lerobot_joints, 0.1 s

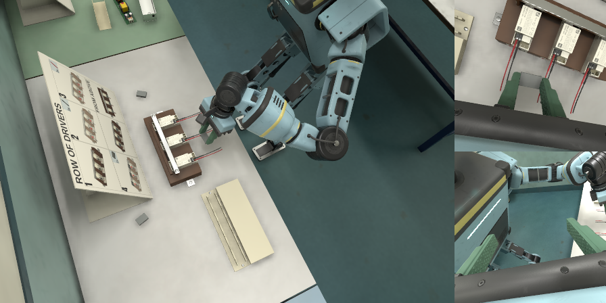R joints 88 30 -26 113 -51 88 -26, 367 -78 348, -44 82 -35, 89 44 -10, 110. L joints 81 49 -47 115 -124 99 54, 533 279 88, 33 2 -94, 9 -100 1, 32. Torso joints 383. Base. Camera 772 707 1005, -27 -34 -90, -88 46 9
{"right_j1.pos": 88.4, "right_j2.pos": 30.3, "right_j3.pos": -26.4, "right_j4.pos": 112.7, "right_j5.pos": -51.5, "right_j6.pos": 87.6, "right_j7.pos": -26.2, "right_grip.pos": 100, "left_j1.pos": 81.3, "left_j2.pos": 49.4, "left_j3.pos": -47.5, "left_j4.pos": 114.6, "left_j5.pos": -123.6, "left_j6.pos": 98.9, "left_j7.pos": 54.2, "left_grip.pos": 29, "t1.pos": 382.8, "forward.pos": 0.0, "left.pos": 0.0, "turn_left.pos": 0.0}

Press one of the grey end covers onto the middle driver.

{"right_j1.pos": 88.4, "right_j2.pos": 30.3, "right_j3.pos": -26.4, "right_j4.pos": 112.7, "right_j5.pos": -51.5, "right_j6.pos": 87.6, "right_j7.pos": -26.2, "right_grip.pos": 100, "left_j1.pos": 84.4, "left_j2.pos": 43.4, "left_j3.pos": -49.6, "left_j4.pos": 107.8, "left_j5.pos": -125.0, "left_j6.pos": 97.4, "left_j7.pos": 48.6, "left_grip.pos": 0, "t1.pos": 382.8, "forward.pos": 0.0, "left.pos": 0.0, "turn_left.pos": 0.0}
